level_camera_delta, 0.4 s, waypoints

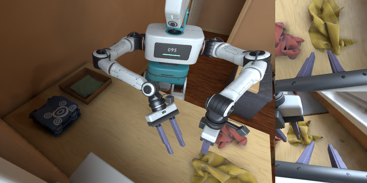R 155 563 243, 39 62 -68, -87 0 -50, 50. L 301 609 266, 13 99 -10, -60 0 -80, 46. Base. Camera 690, 0 71 70, 100 0 0

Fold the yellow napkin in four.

R500500500 L500516497499490499497 B500500500
